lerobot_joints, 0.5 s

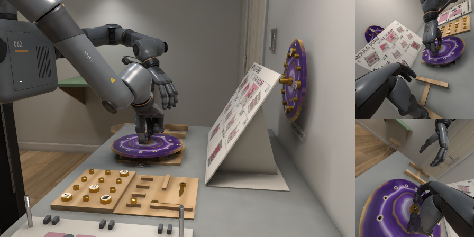R joints 114 53 -144 103 16 24 71, 530 -72 30, 2 -1 -100, 14 99 0, 14, tips 18 25 108, 26 67 109, 6 44 73, -13 40 65. L joints 67 87 -70 115 -89 43 -173, 506 157 101, 0 0 -100, -80 60 0, 82, tips 17 3 124, 28 -96 124, 6 -96 125, -17 -96 121. Torso joints 626. Base. Camera 765 -876 313, -17 95 -25, 98 18 0
{"right_j1.pos": 114.0, "right_j2.pos": 53.0, "right_j3.pos": -143.6, "right_j4.pos": 103.4, "right_j5.pos": 15.8, "right_j6.pos": 23.9, "right_j7.pos": 71.0, "right_grip.pos": 15, "right_thumb_x.pos": 17.6, "right_thumb_y.pos": 24.7, "right_thumb_z.pos": 107.9, "right_index_x.pos": 25.8, "right_index_y.pos": 66.8, "right_index_z.pos": 109.2, "right_middle_x.pos": 5.6, "right_middle_y.pos": 43.5, "right_middle_z.pos": 73.2, "right_ring_x.pos": -13.2, "right_ring_y.pos": 40.4, "right_ring_z.pos": 65.3, "left_j1.pos": 66.7, "left_j2.pos": 87.2, "left_j3.pos": -69.8, "left_j4.pos": 114.7, "left_j5.pos": -89.4, "left_j6.pos": 43.2, "left_j7.pos": -172.7, "left_grip.pos": 86, "left_thumb_x.pos": 17.1, "left_thumb_y.pos": 2.9, "left_thumb_z.pos": 123.6, "left_index_x.pos": 28.1, "left_index_y.pos": -95.7, "left_index_z.pos": 124.5, "left_middle_x.pos": 5.6, "left_middle_y.pos": -95.7, "left_middle_z.pos": 124.7, "left_ring_x.pos": -17.0, "left_ring_y.pos": -96.1, "left_ring_z.pos": 121.0, "t1.pos": 625.5, "forward.pos": 0.0, "left.pos": 0.0, "turn_left.pos": 0.0}

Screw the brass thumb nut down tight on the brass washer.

{"right_j1.pos": 98.4, "right_j2.pos": 39.1, "right_j3.pos": -124.2, "right_j4.pos": 67.4, "right_j5.pos": -20.1, "right_j6.pos": 76.4, "right_j7.pos": 48.9, "right_grip.pos": 13, "right_thumb_x.pos": 16.6, "right_thumb_y.pos": 25.2, "right_thumb_z.pos": 107.3, "right_index_x.pos": 25.7, "right_index_y.pos": 66.9, "right_index_z.pos": 109.2, "right_middle_x.pos": 5.6, "right_middle_y.pos": 43.6, "right_middle_z.pos": 73.0, "right_ring_x.pos": -13.3, "right_ring_y.pos": 40.6, "right_ring_z.pos": 65.1, "left_j1.pos": 66.6, "left_j2.pos": 87.4, "left_j3.pos": -69.8, "left_j4.pos": 114.8, "left_j5.pos": -89.3, "left_j6.pos": 43.1, "left_j7.pos": -172.9, "left_grip.pos": 86, "left_thumb_x.pos": 17.0, "left_thumb_y.pos": 2.1, "left_thumb_z.pos": 123.8, "left_index_x.pos": 28.0, "left_index_y.pos": -95.9, "left_index_z.pos": 124.5, "left_middle_x.pos": 5.6, "left_middle_y.pos": -95.9, "left_middle_z.pos": 124.7, "left_ring_x.pos": -17.1, "left_ring_y.pos": -95.9, "left_ring_z.pos": 121.0, "t1.pos": 625.4, "forward.pos": 0.1, "left.pos": 0.0, "turn_left.pos": 0.0}
